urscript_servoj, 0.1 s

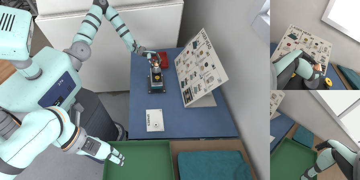R joints 118 71 -77 117 -126 99 -136, 480 -139 351, 0 0 -100, 100 0 0, 81, tips 13 -10 103, 18 89 104, 3 90 105. L joints 46 118 -82 124 94 39 59, 446 414 196, 61 -73 -31, -77 -64 0, 11, tips 13 -23 104, 13 -56 105, 5 -37 59. Torso joints 225. Base. Camera 636 -160 801, -32 48 -82, 91 41 -11
servoj([2.0540, 1.2310, -1.3409, 2.0418, -2.1953, 1.7306, -2.3767]) # right
rq_move(0) # right
set_thumb([0.013, -0.010, 0.103]) # right
set_index([0.018, 0.089, 0.104]) # right
set_middle([0.003, 0.090, 0.105]) # right
servoj([0.8093, 2.0511, -1.4328, 2.1658, 1.6419, 0.6893, 1.0330]) # left
rq_move(221) # left
set_thumb([0.013, -0.023, 0.104]) # left
set_index([0.013, -0.056, 0.105]) # left
set_middle([0.005, -0.037, 0.059]) # left
set_torso([0.225])
set_base([0.000, 0.000, 0.0000])

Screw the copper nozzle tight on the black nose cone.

servoj([0.8061, 2.0478, -1.4245, 2.1263, 1.5057, 0.6699, 1.1658]) # left
rq_move(255) # left
set_thumb([0.018, -0.061, 0.083]) # left
set_index([0.020, -0.020, 0.084]) # left
set_middle([0.005, -0.037, 0.057]) # left
set_base([0.000, 0.000, 0.0001])
